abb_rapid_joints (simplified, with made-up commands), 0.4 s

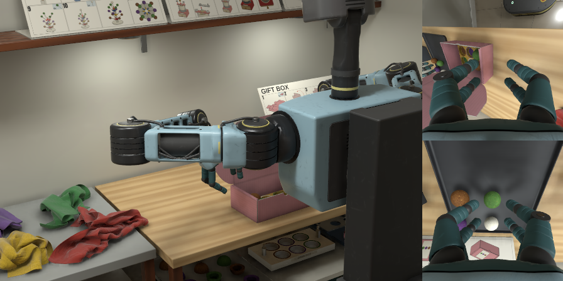R joints 96 51 -115 64 -77 73 99, 560 -407 93, 0 1 -100, -2 100 1, 43, tips 19 -30 131, 19 30 131, -19 29 131, -19 -30 131. L joints 93 60 -101 121 -76 57 144, 408 101 154, 0 -50 -87, 0 87 -50, 46, tips 18 31 131, 19 -31 131, -19 -31 131, -19 30 131. Torso joints 737. Base. Camera -972 952 827, 82 -47 -32, -51 -86 -3
T_ROB_R: MoveAbsJ [96.2,50.9,-115.1,63.8,-76.9,73.5,98.9], v10, fine, tool0;
T_ROB_R: g_MoveTo 43.4;
T_ROB_R: Set_thumb [18.9,-29.8,131.1];
T_ROB_R: Set_index [18.6,29.8,131.3];
T_ROB_R: Set_middle [-18.6,29.4,131.3];
T_ROB_R: Set_ring [-18.6,-29.9,131.3];
T_ROB_L: MoveAbsJ [93.1,60.0,-100.7,120.5,-76.2,56.8,144.4], v10, fine, tool0;
T_ROB_L: g_MoveTo 45.7;
T_ROB_L: Set_thumb [18.3,31.1,131.2];
T_ROB_L: Set_index [18.6,-30.7,130.6];
T_ROB_L: Set_middle [-18.6,-30.9,131.0];
T_ROB_L: Set_ring [-18.6,30.5,130.9];
Set_torso [737.1];
Set_base [0.0,0.0,0.0];

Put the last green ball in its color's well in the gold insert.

T_ROB_R: MoveAbsJ [93.6,49.6,-115.3,61.9,-77.0,71.2,98.7], v30, fine, tool0;
T_ROB_R: g_MoveTo 43.3;
T_ROB_R: Set_thumb [18.9,-30.0,131.8];
T_ROB_R: Set_index [18.6,30.1,131.3];
T_ROB_R: Set_middle [-18.6,29.7,131.3];
T_ROB_R: Set_ring [-18.6,-29.7,131.6];
T_ROB_L: MoveAbsJ [93.0,59.9,-100.7,120.4,-76.1,56.8,144.3], v10, fine, tool0;
T_ROB_L: g_MoveTo 46.2;
T_ROB_L: Set_thumb [18.3,31.5,131.0];
T_ROB_L: Set_index [18.6,-31.1,130.6];
T_ROB_L: Set_middle [-18.6,-31.6,131.0];
T_ROB_L: Set_ring [-18.6,30.7,130.9];
